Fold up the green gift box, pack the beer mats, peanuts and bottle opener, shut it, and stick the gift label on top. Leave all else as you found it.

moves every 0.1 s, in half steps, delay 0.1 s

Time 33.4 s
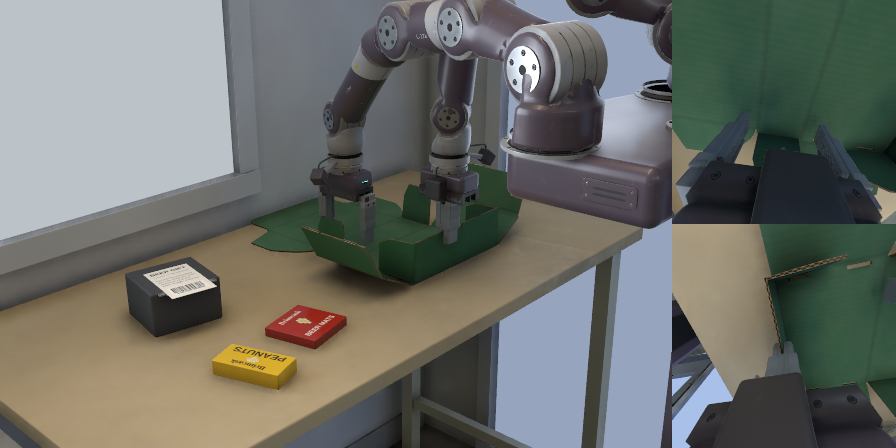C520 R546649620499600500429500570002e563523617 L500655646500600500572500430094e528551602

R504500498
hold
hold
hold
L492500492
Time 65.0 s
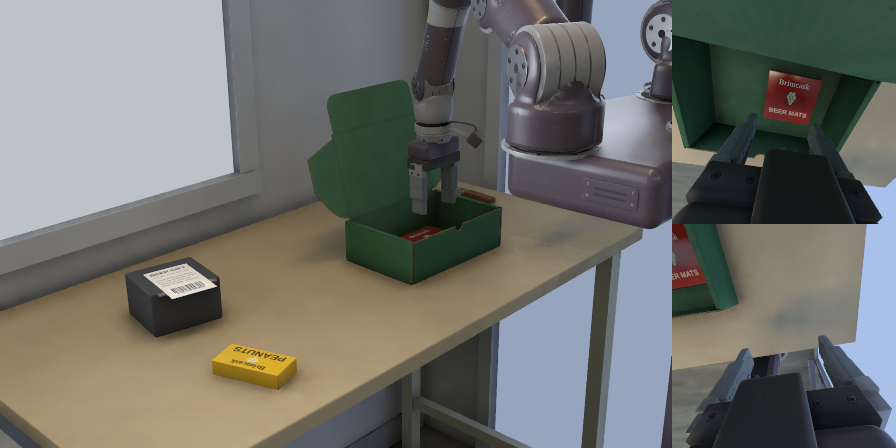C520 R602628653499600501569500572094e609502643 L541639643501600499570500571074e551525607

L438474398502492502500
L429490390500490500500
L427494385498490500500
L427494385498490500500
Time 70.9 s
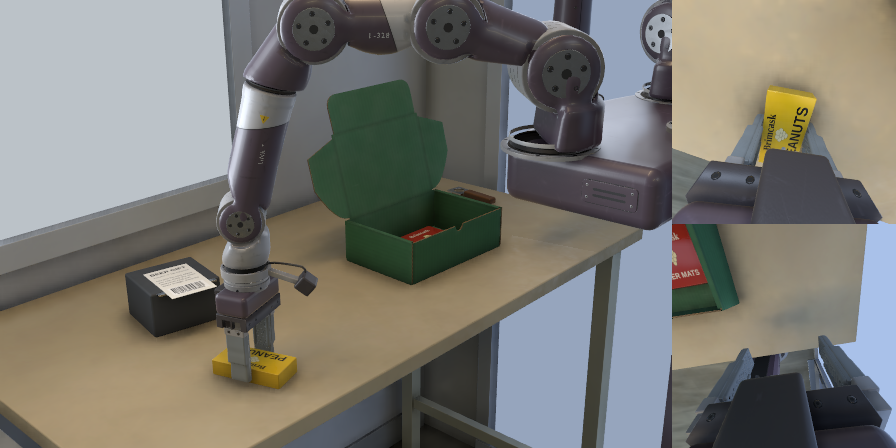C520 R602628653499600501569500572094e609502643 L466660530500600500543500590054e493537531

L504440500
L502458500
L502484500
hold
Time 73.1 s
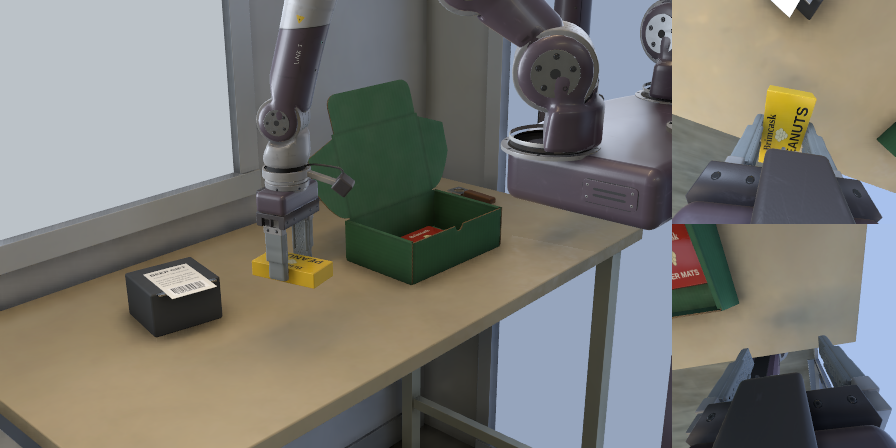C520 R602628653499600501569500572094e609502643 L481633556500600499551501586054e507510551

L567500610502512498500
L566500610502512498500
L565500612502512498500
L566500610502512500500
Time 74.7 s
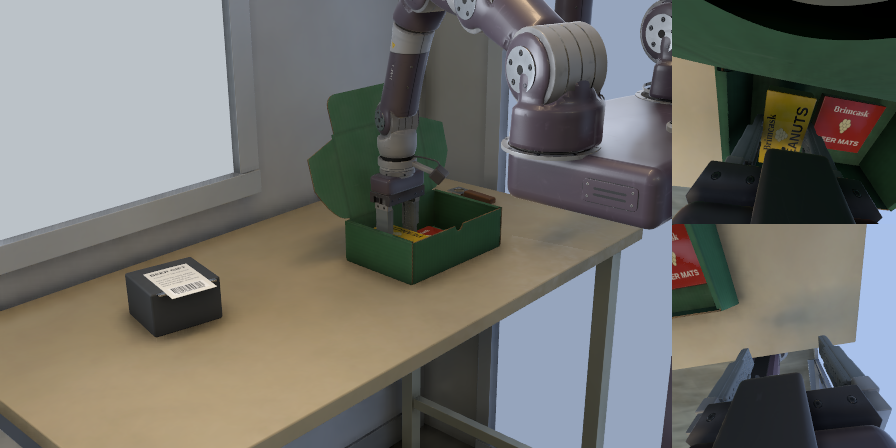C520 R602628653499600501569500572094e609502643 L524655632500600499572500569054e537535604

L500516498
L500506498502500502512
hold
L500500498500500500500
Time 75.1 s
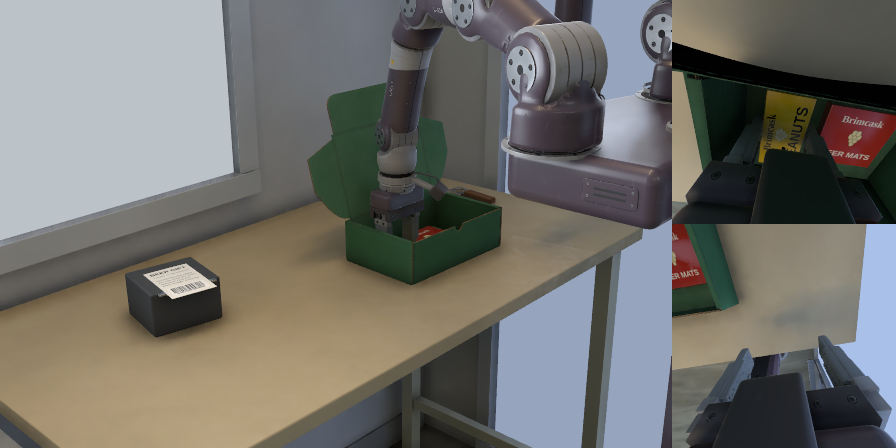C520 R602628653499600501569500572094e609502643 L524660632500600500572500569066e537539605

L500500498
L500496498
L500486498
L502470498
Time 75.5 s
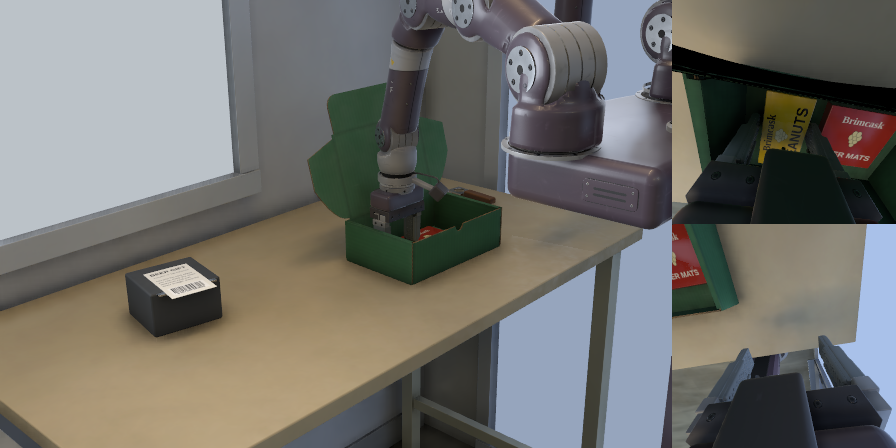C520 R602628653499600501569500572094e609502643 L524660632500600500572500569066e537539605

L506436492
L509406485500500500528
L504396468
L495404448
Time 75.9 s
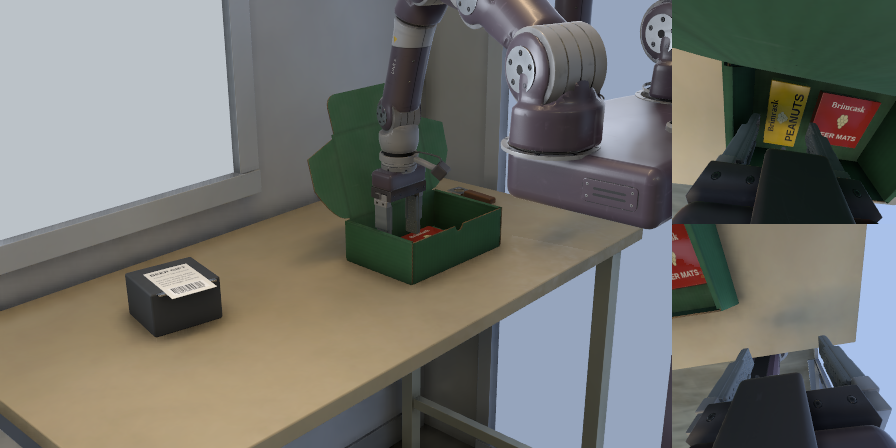C520 R602628653499600501569500572094e609502643 L524647631500600500572500569068e538527602

L479432423498498500500
L464460404498496500500
L456478395498496498500
L456486395498496498500
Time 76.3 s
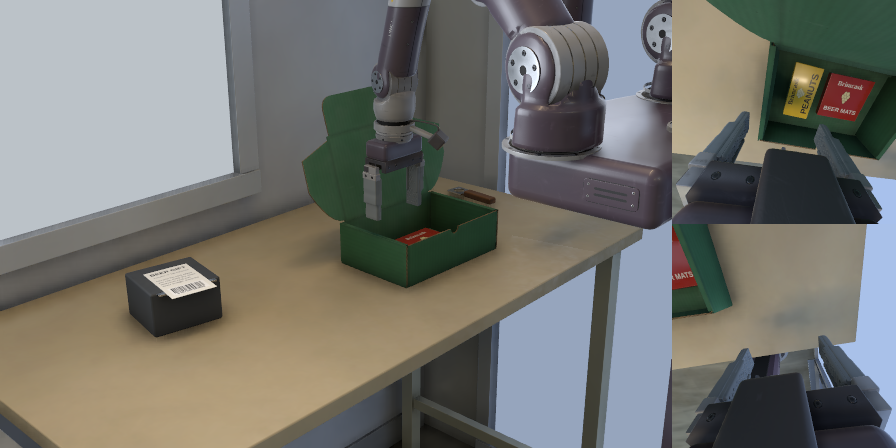C520 R602628653499600501569500572094e609502643 L520632616499600501571500570094e536511591

L463490408
L472492428498498500500
L484494459
hold
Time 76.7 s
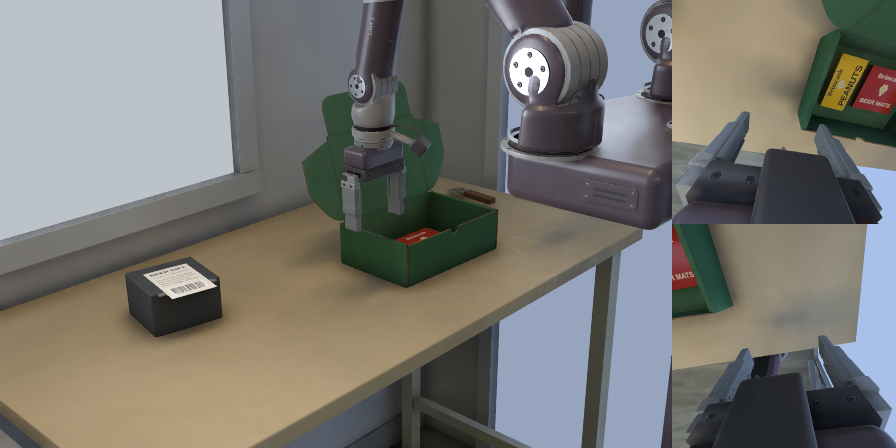C520 R602628653499600501569500572094e609502643 L512630598500600501570499572094e528506580

hold
L502500498
R500498504500500500460
R486498529500502500460
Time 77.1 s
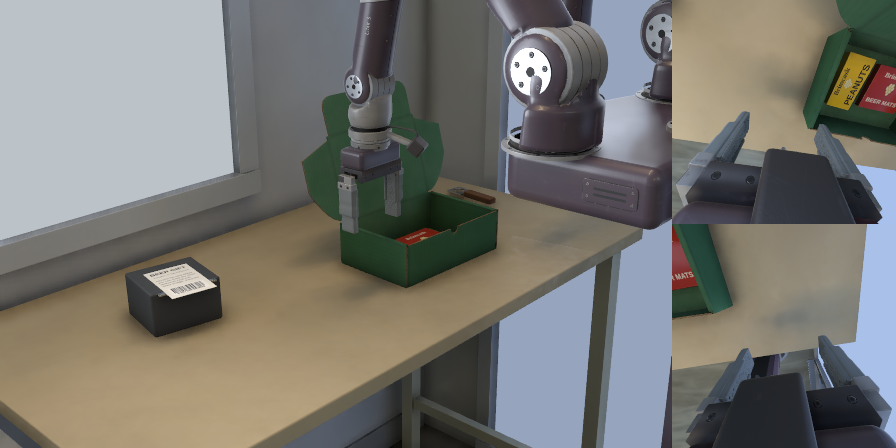C520 R602628653499600501569500572094e609502643 L511630596500600500570500572094e527506579

R475500553500504500460
R477504553500504500486
R482502541500504500500
R486498531
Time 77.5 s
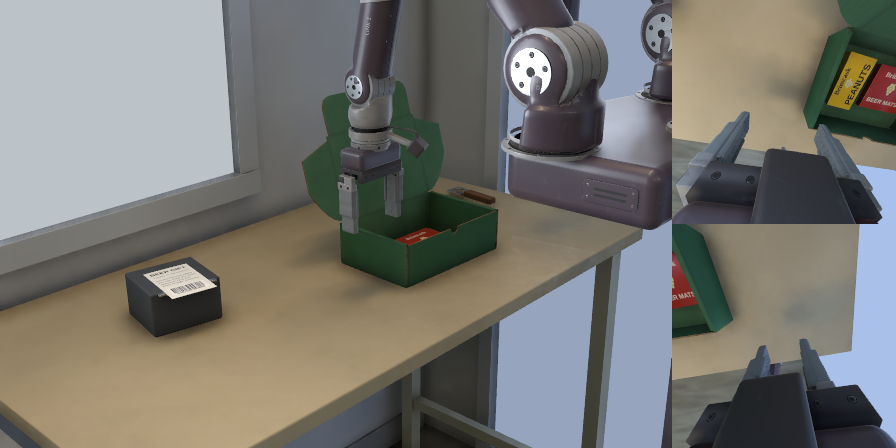C520 R598629662499600501571500570044e605502651 L511630596500600500570500572094e527506579

R488500525502502500500
R488500527502502498500
R486500531
R486500531500502500500
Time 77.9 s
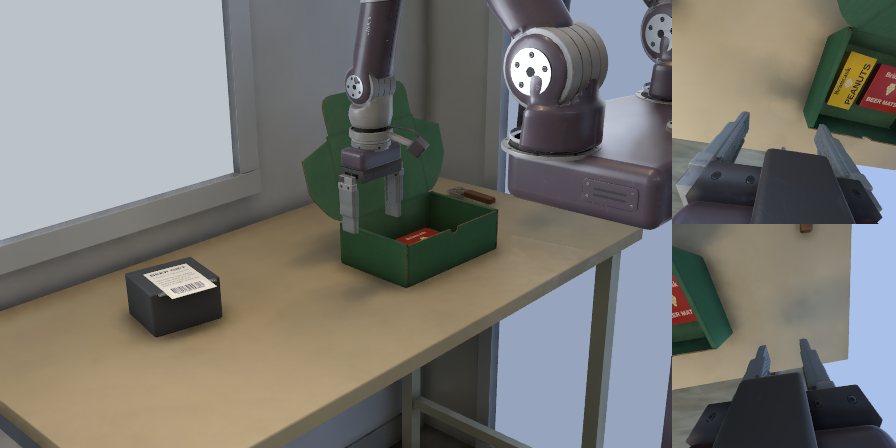C520 R595629669499600501572500569044e604503655 L511630596500600500569500572094e527506579

R477500551500506500500
R461502584500508500500
R447502609500508500500
R445504617500508500500
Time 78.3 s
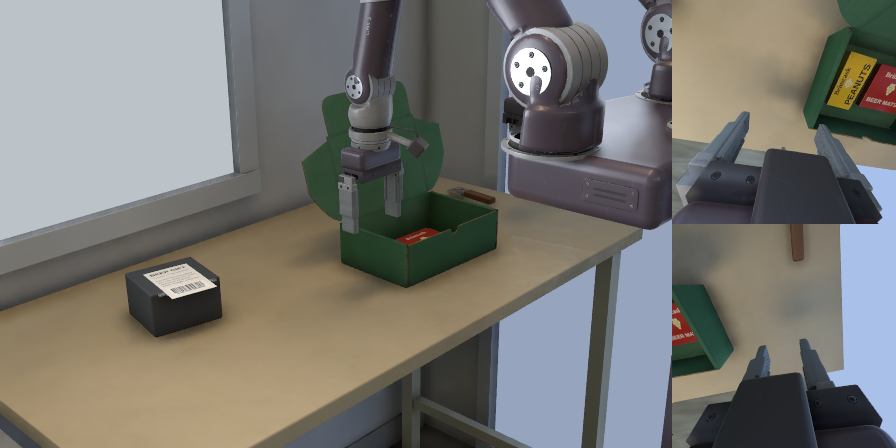C520 R589630682500600501575500566044e603507658 L511630596500600500569500572094e527506579

R445506617502508500500
R447510617502508502500
R456530596502508502500
R472562558
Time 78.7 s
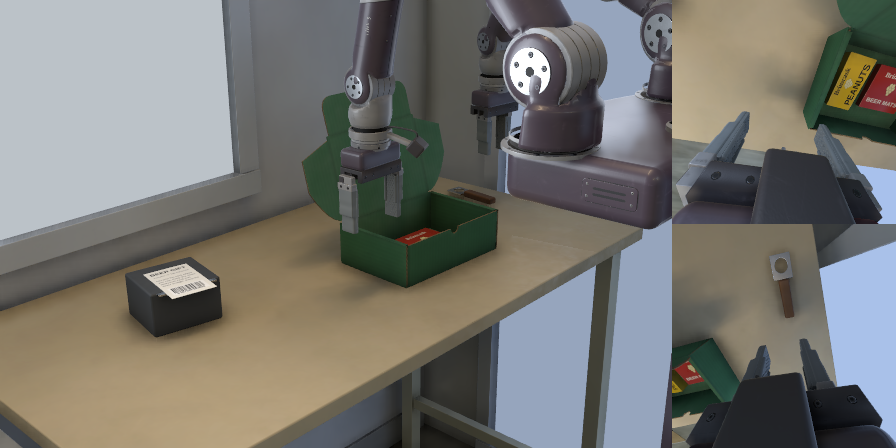C520 R577632708500600500579500562044e600521667 L511630596500600500569500572094e527506579

R486576527
R496568508
R500546500
R500520496502502500500
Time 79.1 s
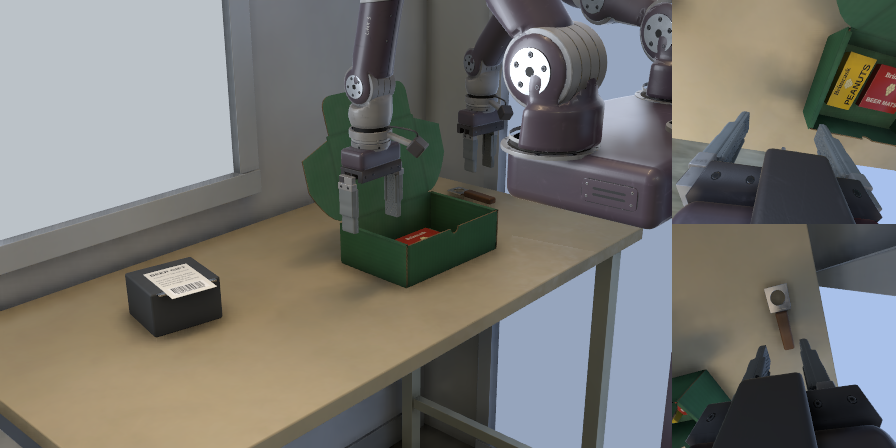C520 R574646716500600500580500560044e597539672 L511630596500600500569500572094e527506579

hold
hold
R500498498
hold
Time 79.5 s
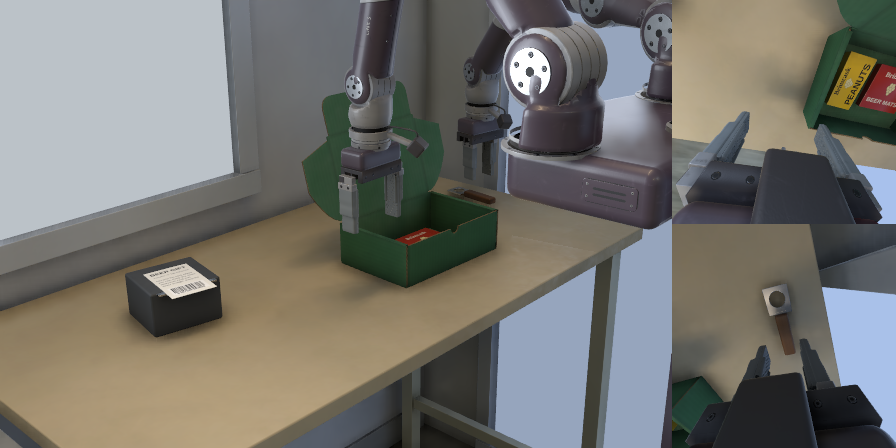C520 R573649716500600501580500559044e597541672 L511630596500600500569500572094e527506579

R500500500
R495510510500498500500
R489522519500496500500
R489536519
R491546513500498502500
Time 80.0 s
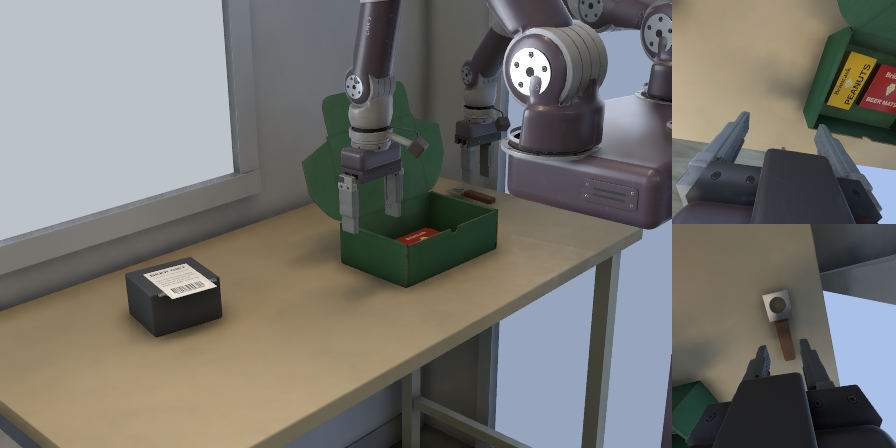C520 R572652718500600500580500561044e597547673 L511630596500600500569500572094e527506579

R496542508
R500532500
R500516498502500500500
R500504498
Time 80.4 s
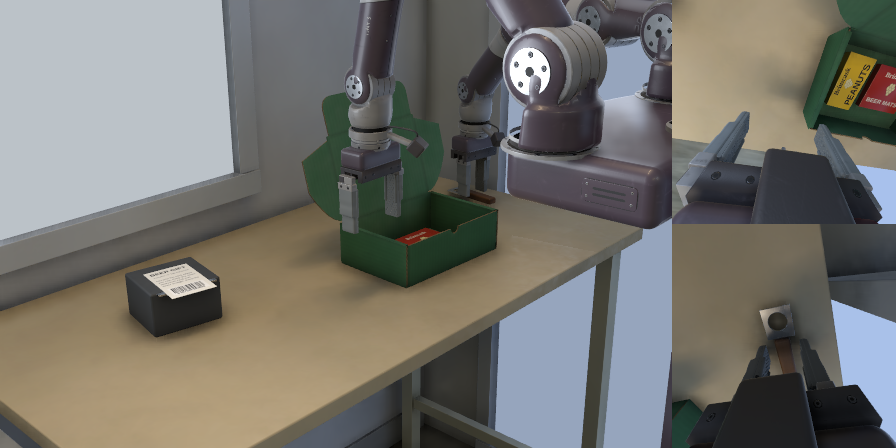C520 R571661721500600500579501561044e597558673 L511630596500600500569500572094e527506579

hold
hold
R502498498500500500460
R502498498500500500460
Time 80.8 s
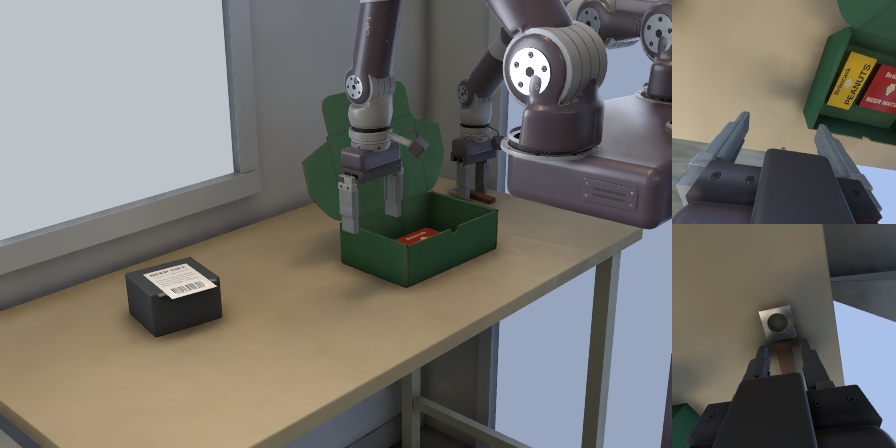C520 R571662721500600500579500561041e597559673 L511630596500600500569500572094e527506579

R500498498500500500473
hold
R500490496
R502476496
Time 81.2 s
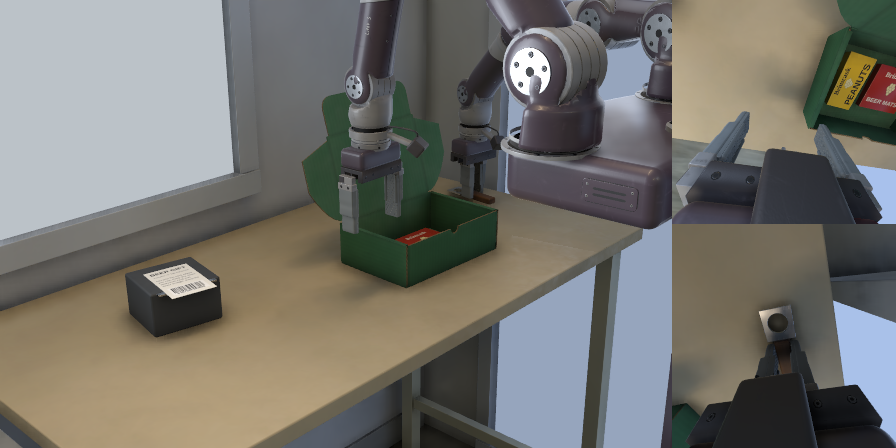C520 R571662721500600500579500561021e597560673 L511630596500600500569500572094e527506579

R502456498
R502440498
R500446496
R500472496
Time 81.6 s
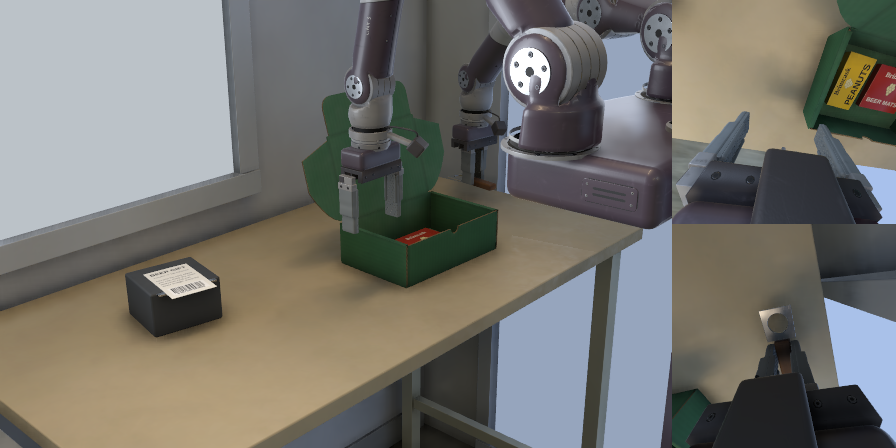C520 R571652721499600501579500561021e597551673 L511630596500600500569500572094e527506579

hold
hold
R502470498 L508496468
R502440494 L518494435
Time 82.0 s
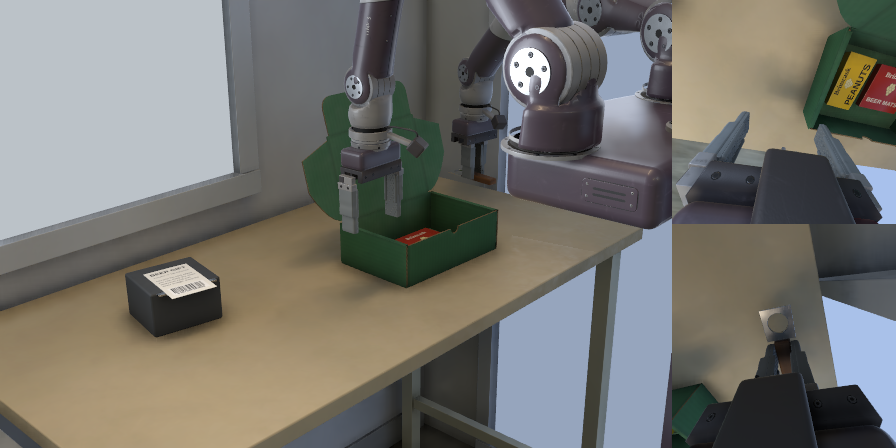C520 R571650720500600500579500561021e597548673 L511630595500600500570500572094e527506579

R503418476 L526490405
R507416454500498500500 L531490392
R511442417 L528492400
R515478385498496498500 L523492421
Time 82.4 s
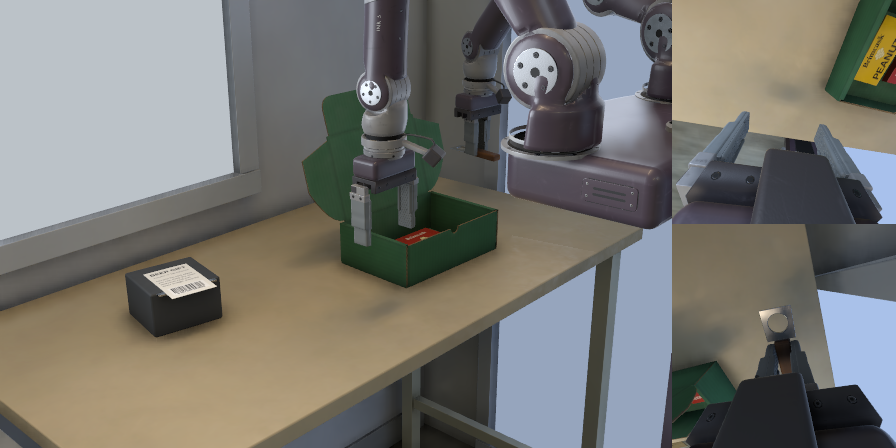C520 R572634714499600501579500562021e598531670 L517628575500600500569500572094e526502570

R518498373498494498500 L513496457500500500500
R518502371e493470478 Le513502483
R512502370498496500500e481454453 L500498500
R502500370
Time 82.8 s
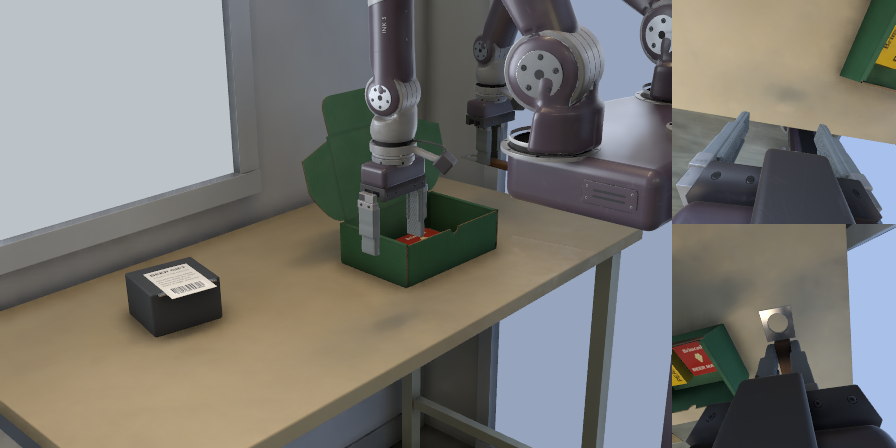C520 R575633687500600501577500564021e596516660 L518628568500600500569500572094e526500563

R473500378498496500500
R443502388498494500500
R416502403498494500500
R405502412
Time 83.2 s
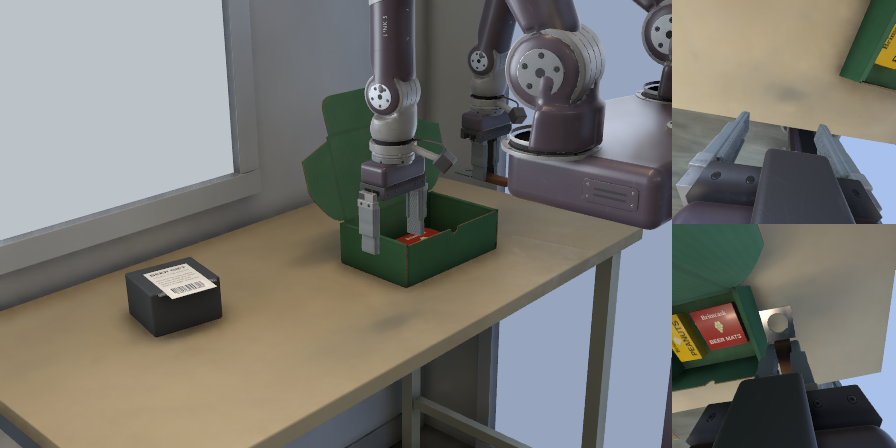C520 R566633663500600501575499567021e587510648 L518627568500600500569500572094e526500563

R401506416498496502500
R405514422498496502500
R425540443498496502500
R448568467
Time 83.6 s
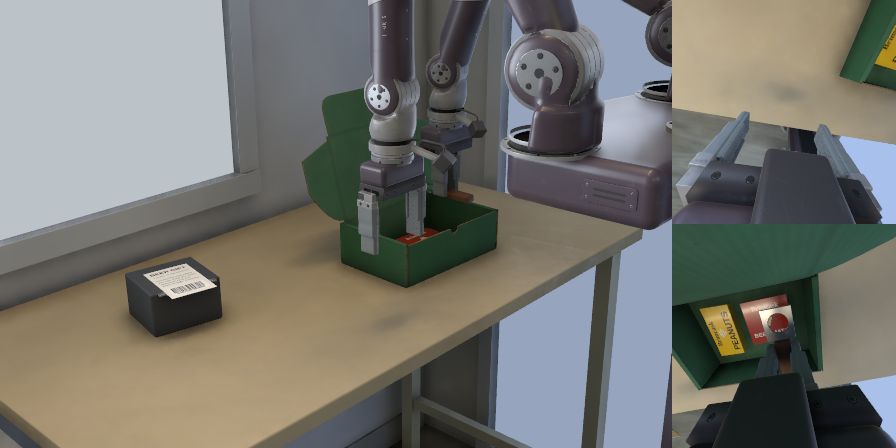C520 R546636647501600501573499569021e574514634 L518627568500600500569500572094e526500563

R471586488
R488588501
R498564504
R502536500
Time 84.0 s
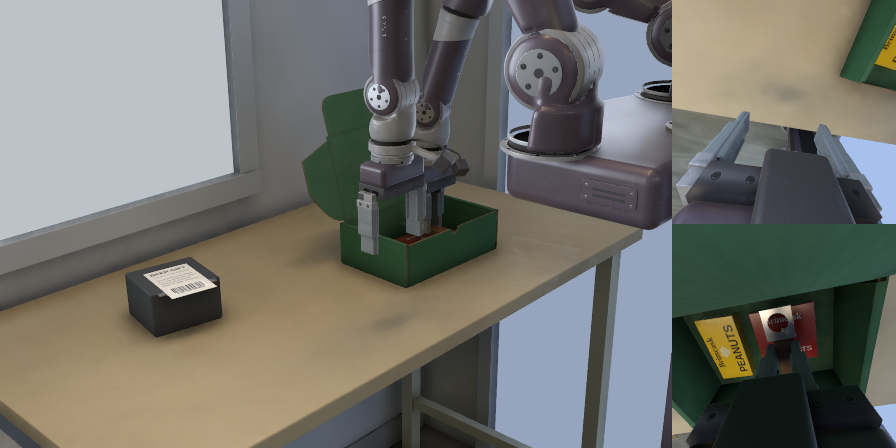C520 R540654644500600500572500569021e566530633 L518627568500600500569500572094e526500563

R502516498
R502506500500500500511
R502502500
hold
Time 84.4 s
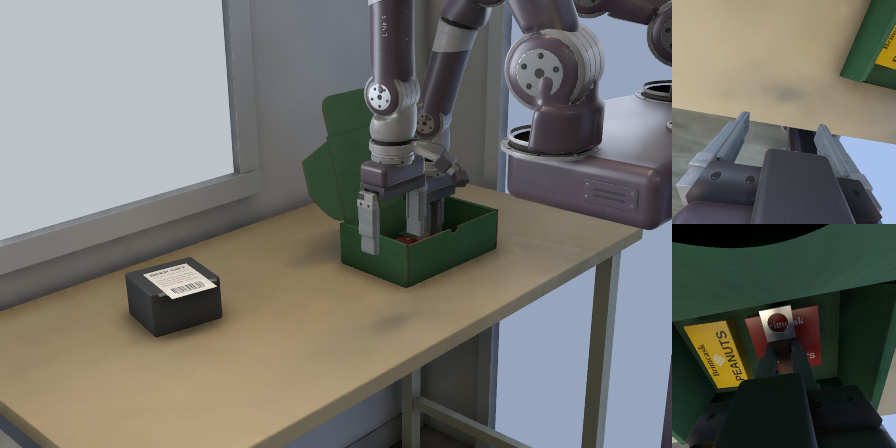C520 R540657644500600500572500569032e565534633 L518627567500600500569500572094e526500563

hold
hold
R502488498
R504470498
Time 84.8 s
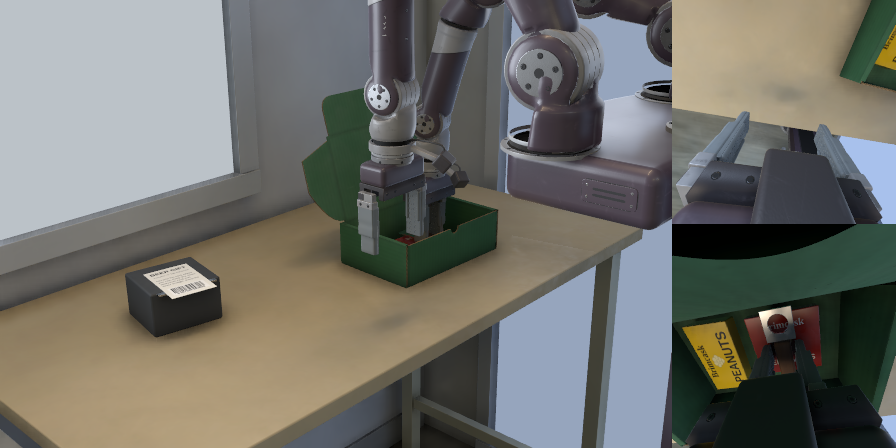C520 R540657644500600500572500569032e565535633 L518627568500600500569500572094e526500563

R508438494
R517410491500500500540
R534406498500498500540
R553416513500498500540
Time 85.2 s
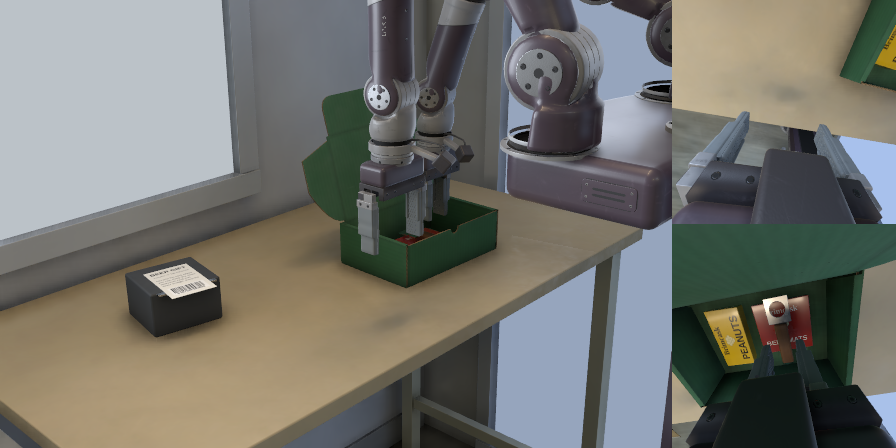C520 R542642643499600500572500569049e568523632 L518627568500600500569500572094e526500563

R572444534500498500529
R587470549
R593484556500496498500
R591486556
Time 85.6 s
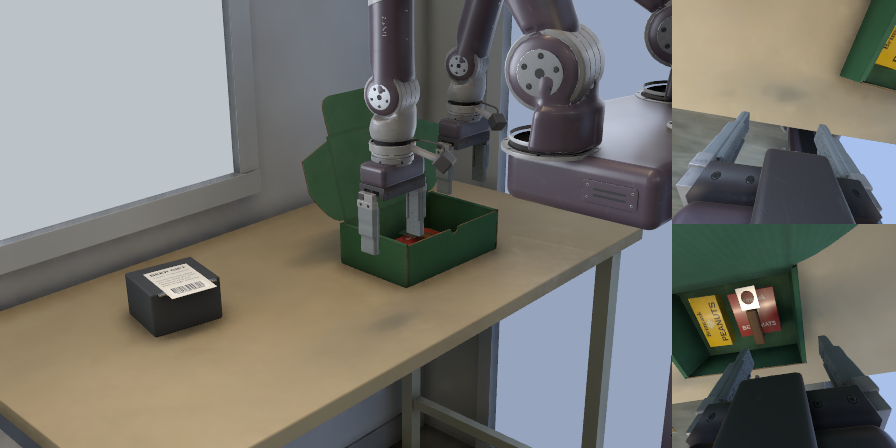C520 R558632651499600500571501570094e579510636 L518627568500600500569500572094e526500563

R579488547500496498500
R562492536
R535496520
hold
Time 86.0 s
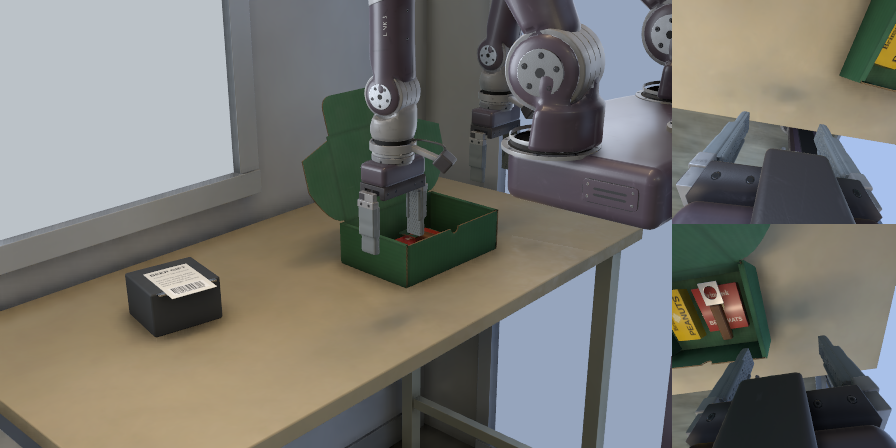C520 R573630660499600500569501572094e589506644 L519627568500600500569500572094e526500563

hold
R502498500
R498494498502500500460e500500502 Le510502495
R481472489506500506460e499480478
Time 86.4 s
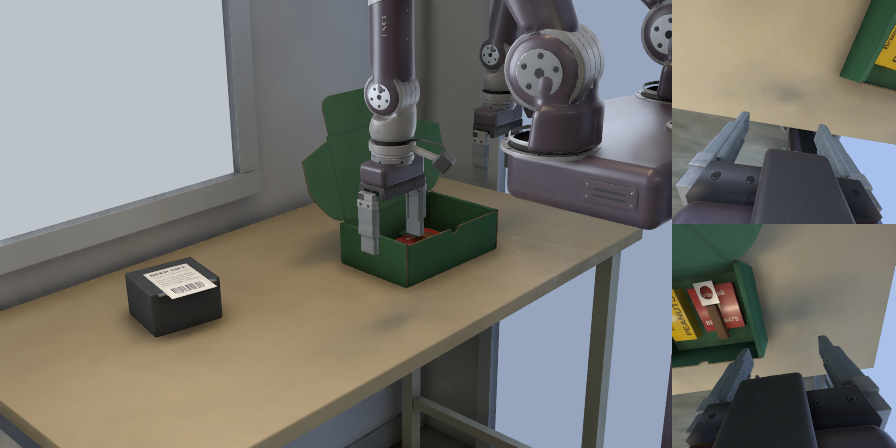C520 R573630660500600500569500572094e590506645 L518627568500600500569500572094e526500563

R459446480511500511460e505460454
R440422468517502517460e512444433
R426404461519502519460e523438419
R420396459521502521477e533444416
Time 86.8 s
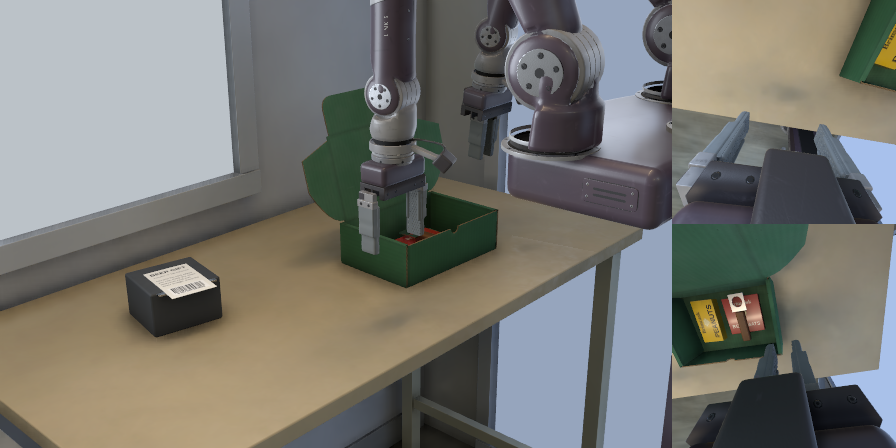C520 R563617656490599510570500572012e591497636 L518627568500600500569500572094e527500562

R418396459521502521500
R420398459521502523500
R418398461519502523500
R414400469519502521500
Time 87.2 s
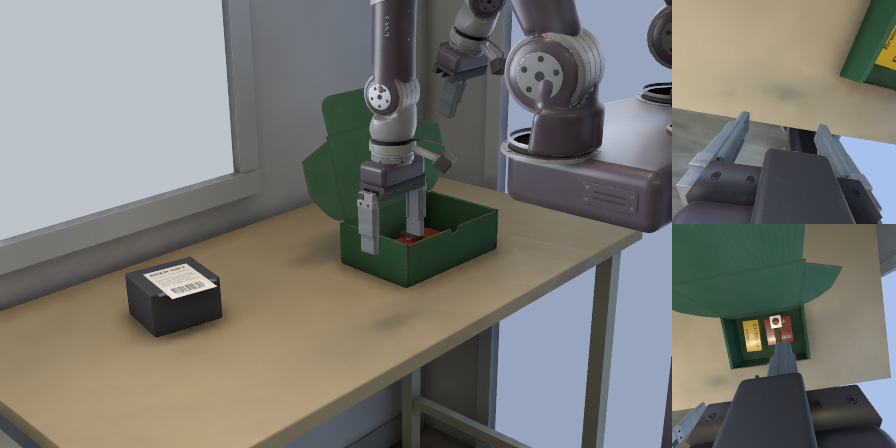C520 R544594647475593526571499571000e599487618 L518627568500600500569500572094e528501562

R409410480517502519500
R403442512511502513500
R399474542 L500498502500504500466
R400494560 L487492517500522500500
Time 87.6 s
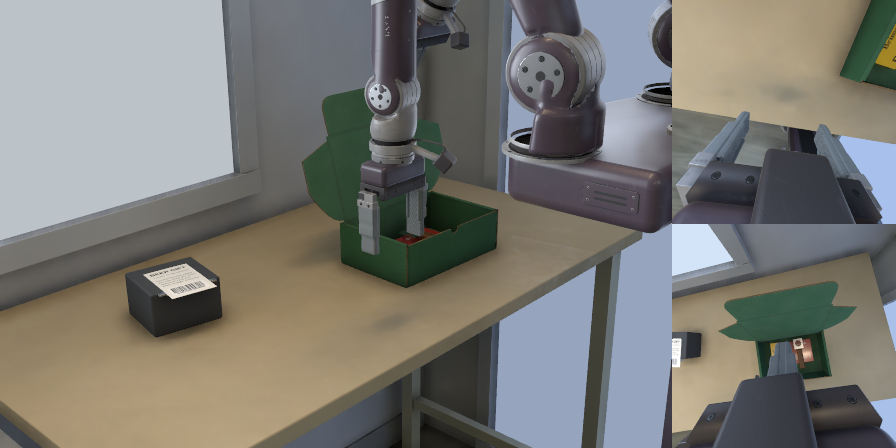C520 R524579646466587536572499569000e599485612 L518627567500600500570500572094e528501562

R400502564 L474486536500546500500
R402504566 L463478554500570500500
R410512561 L454474563502586500500
R437538542 L450472567502592500500
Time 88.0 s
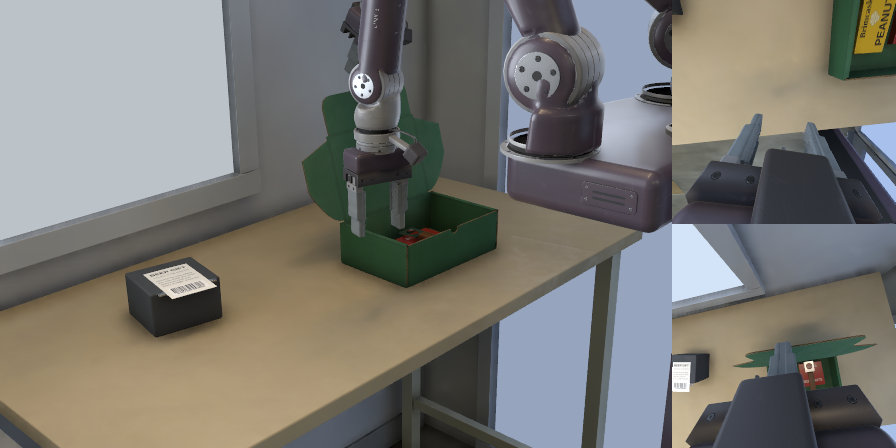C520 R502579660466587536572499569000e583497619 L512624576500600500592500539060e528500564

R466562524 L450472567502592500500
R491564510 L450472567502592500500
R506552498 L450472565502590500500
R523526483 L450472567502592502500
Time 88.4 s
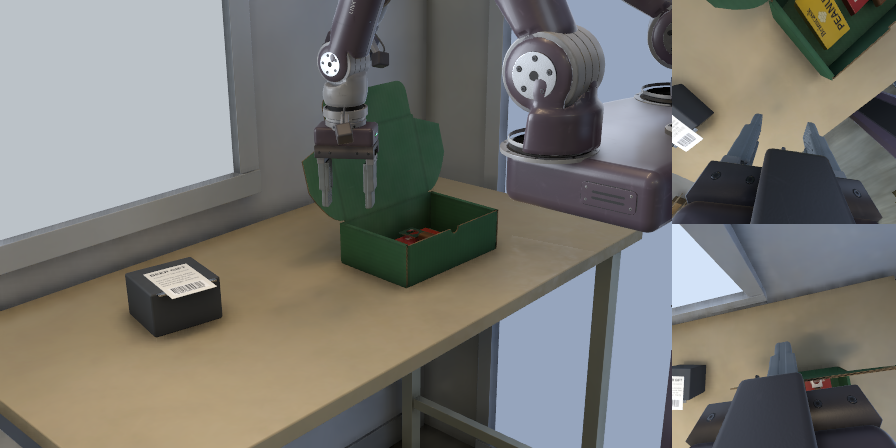C520 R495591664466587536572500569000e574508623 L500618591501600501596499470060e528500568

R534498470 L450474567502586502500
R547486457 L446482567502554500500
R553486449 L442492563
R551490453500500500500 L449498553500502502500
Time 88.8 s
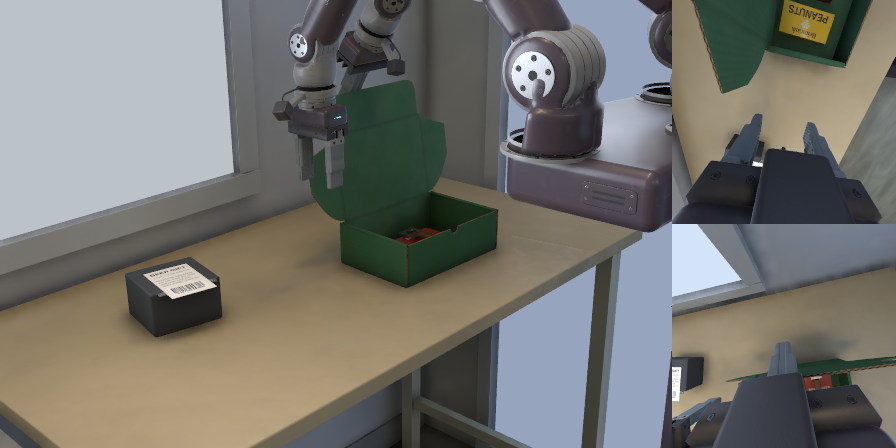C520 R502591657465586536572500570000e577503620 L488614606502600501570499428060e525505574

R542494460 L459500542
R527498478 L479500523
hold
hold
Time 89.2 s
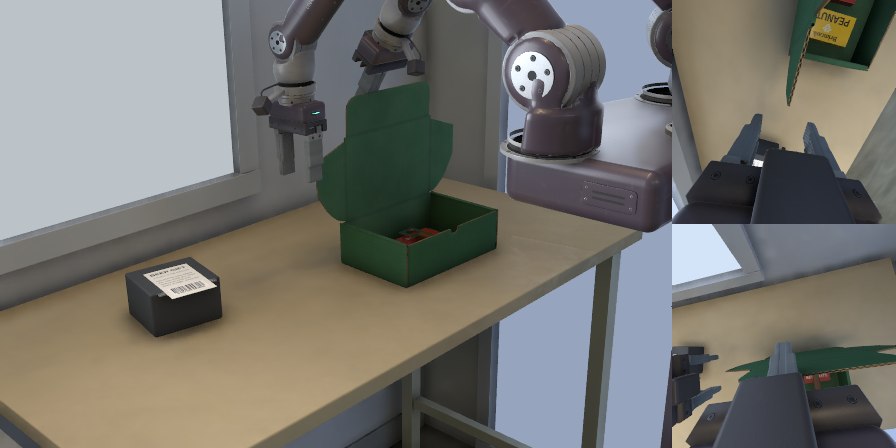C520 R509590650465586536572500570000e583497616 L481614614501600500569499428060e521511578

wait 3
R504498500
hold
L502496500
R504498500
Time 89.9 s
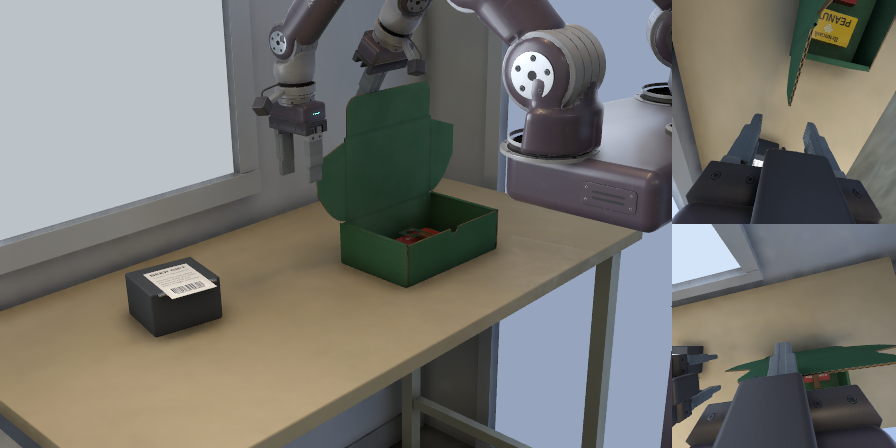C520 R509590650465587536572500569000e583497616 L481615613501600500570500428060e521511578

hold
hold
L511498511500500500490
L521498521
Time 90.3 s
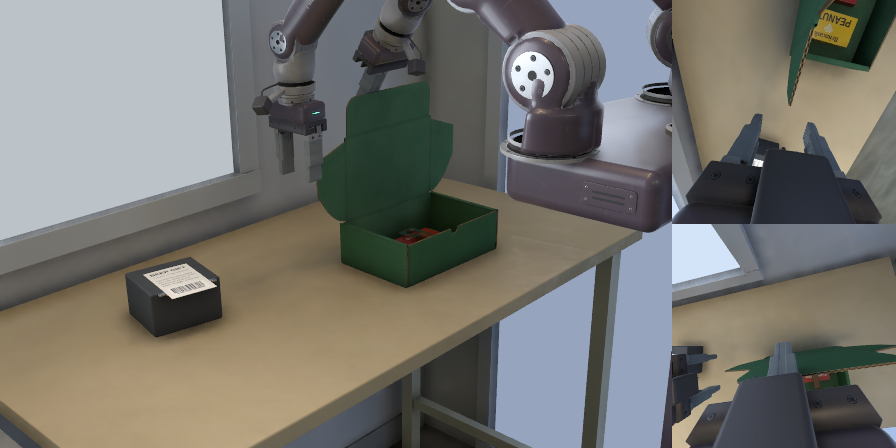C520 R509590650465587536572500569000e583497616 L481614614501600501570500428060e521511578

L530498532
L536498538500502500500
L532498536
L524498528
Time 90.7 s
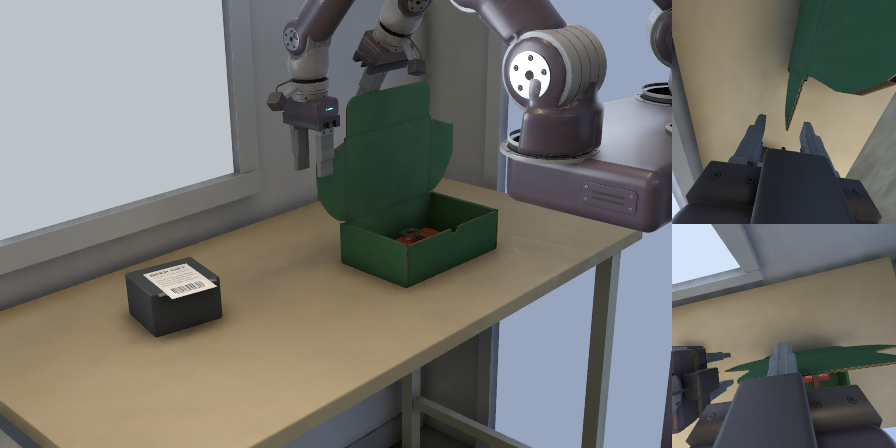C520 R509590650465587536572500569000e583497616 L487614621501600500569500428050e524512582

L515500513502500500500
hold
hold
L502498498500500500460
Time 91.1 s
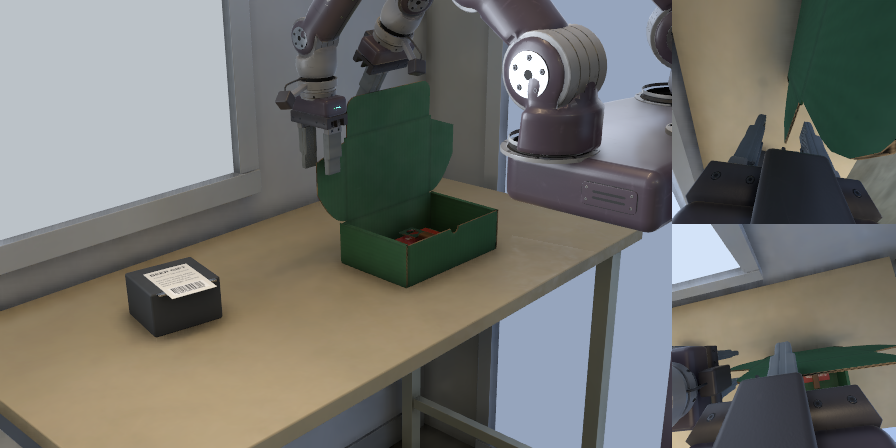C520 R509590650465587536572500569000e583497616 L489615624501600501569500428050e525512584

L502498500500500500460
L502498500500500500460
L502498500500500500488
hold
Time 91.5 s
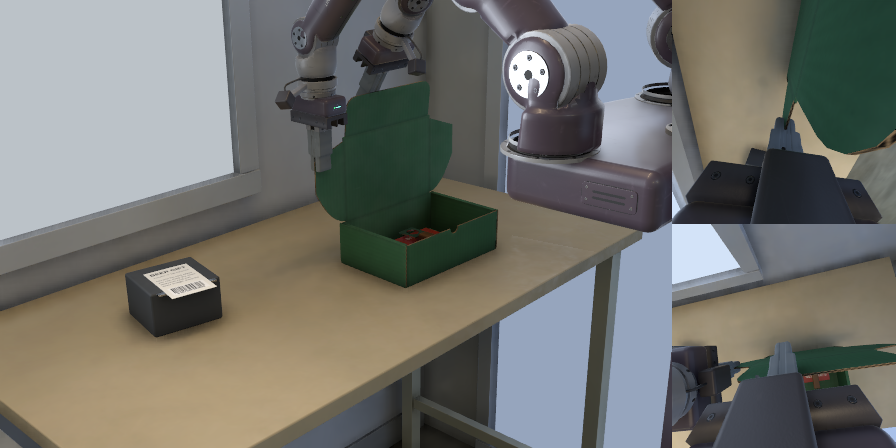C520 R509590650465587536572500569000e583497616 L490614624501600501569500427002e525512584

hold
R504498498
R511494491
R517490481500502500500
R524490475 L502498498
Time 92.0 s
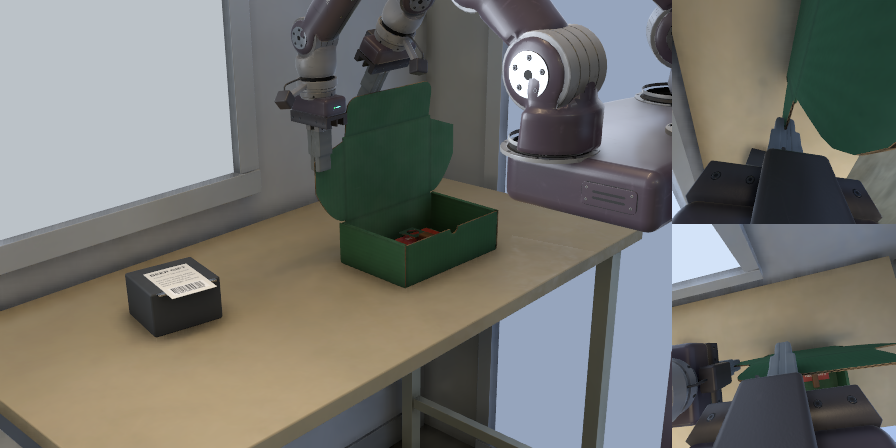C520 R510590649465586536572500569000e584497615 L489614624501600501568500427002e525512584

R528492472
R534502466
R536512462
R538526462
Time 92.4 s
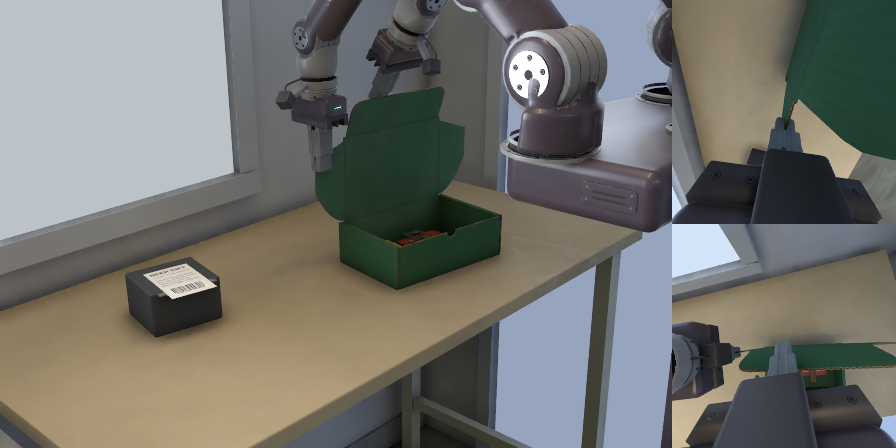C520 R516589643465586537573500569000e587494612 L490614624500600502568501427002e526512583

R536540466
R532554474
R521564481
R506572494
